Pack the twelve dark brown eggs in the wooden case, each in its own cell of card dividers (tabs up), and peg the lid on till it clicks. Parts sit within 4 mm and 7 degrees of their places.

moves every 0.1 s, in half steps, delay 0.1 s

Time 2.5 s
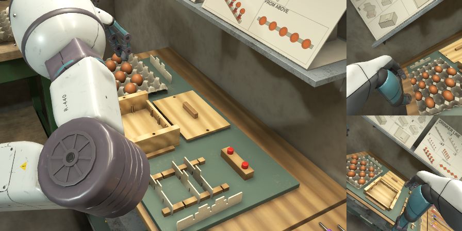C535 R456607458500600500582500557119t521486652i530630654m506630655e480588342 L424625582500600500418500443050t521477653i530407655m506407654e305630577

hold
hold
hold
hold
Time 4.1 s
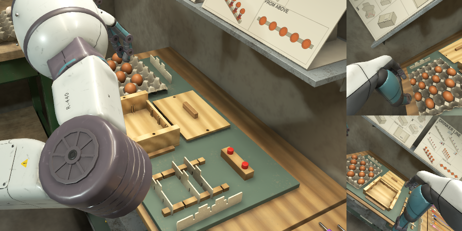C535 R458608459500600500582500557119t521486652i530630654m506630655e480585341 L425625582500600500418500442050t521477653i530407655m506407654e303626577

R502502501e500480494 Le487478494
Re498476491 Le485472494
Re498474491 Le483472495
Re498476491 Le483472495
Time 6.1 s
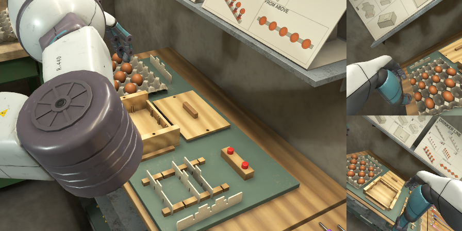C535 R459609458500600500581500558119t521486652i530630654m506630655e478569334 L425627583500600500418500442049t521477653i530408655m506408654e293606573

R573552460500492500500 L512588501t500491500i500510500m500509500
R582556456500490500500e478546420 L524594502500502500500t500489500i500510500m500510500
R585560452500488500500e471540414 L544596506t500490500m500505500
R585560452502488499500 L561586512501504498500t500497500i500505500m500505500
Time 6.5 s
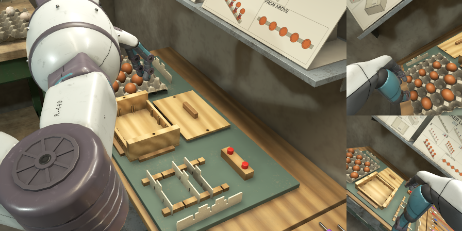C535 R475620449499600499577501564119t521486652i530630654m506630655e474578318 L430646583500600500418500443026t522465653i530420655m506418654e295613572

R585562452502490499500 L579568515501506498500t500498500m500504500
R585562452500490500500 L593548517t500498500i500504499m500501500e584526496
R585562452500490500500 L603530517501504498500t501488497i500509497m500503498e597516495
R585562454501488498500 L607520518502506499500t500499500i500499500m500501500
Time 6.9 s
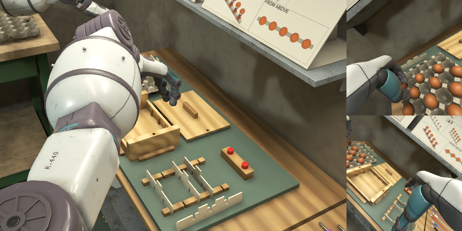C535 R493633439500600500571501570119t521486652i530630654m506630655e468586305 L448658587500600499416500446016t522460653i530426654m506421654e312619571

R585562452501488498500 L608514521502508499500t500497499i500501500m500502500
R585558454502490501500 L609510519502506499500t499505501i500495501m500500501
R583558454502490501500e483512477 L608510521501506498500
R578556457501490498500 L609510519501506498500
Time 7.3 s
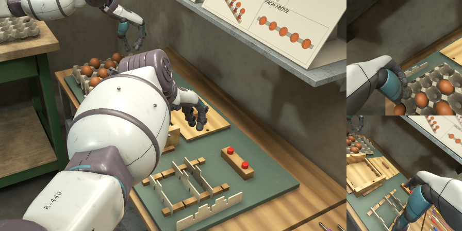C535 R511646430499600500565501576119t521486652i530630654m506630655e464591299 L470661591500600499413499450018t521461653i530423654m506422654e334622567

R564544463501492498500 L604512520502506499500t500501501e606492468
R547534473501494498500 L597516518502506499500e599490464
R524518486 L571522513
R507504496 L544526508503502497500
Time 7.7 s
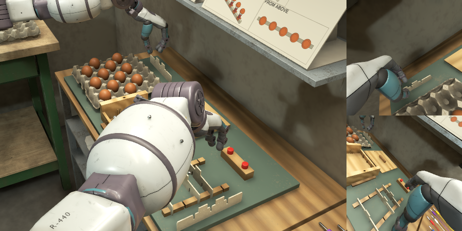C535 R522654424500600500562500579119t521486652i530630654m506630655e463592297 L490665594499600499411499454019t521462653i530422654m506422654e355620559

L517524505
L503512503
L499504502
hold
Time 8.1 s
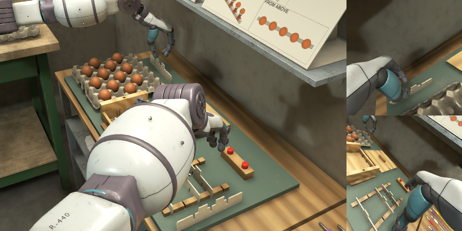C535 R521653424501600500562500579119t521486652i530630654m506630655e463592297 L492669595501600500411501454019t521462653i530422654m506422654e357622558

hold
L500500500
hold
hold
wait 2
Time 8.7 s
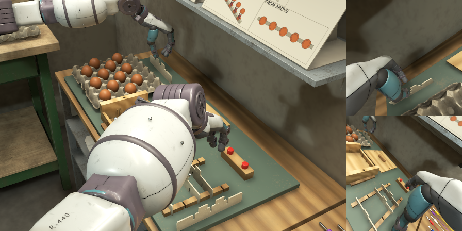C535 R521653424501600500562500579119t521486652i530630654m506630655e463592297 L492669595501600501411501454019t521462653i530422654m506422654e357622558

L500520500t500496500i500503500m500503500
L500538500t500494500i500504500m500505500
L501548498t500494500i500504500m500505500
L502542501t500494500i500504500m500505500
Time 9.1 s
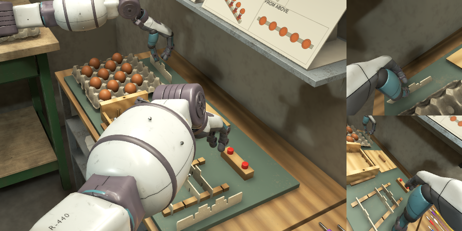C535 R521654424501600500562500579119t521486652i530630654m506630655e463592297 L492675595501600500411501454010t521457654i530426654m506427655e357625557

L502540499t500495500i500504500m500505500
R500500500 L501534498t500495500i500505500m500505500
L501522498t500495500i500505500m500505500
Lt500500499i500505500m500500499
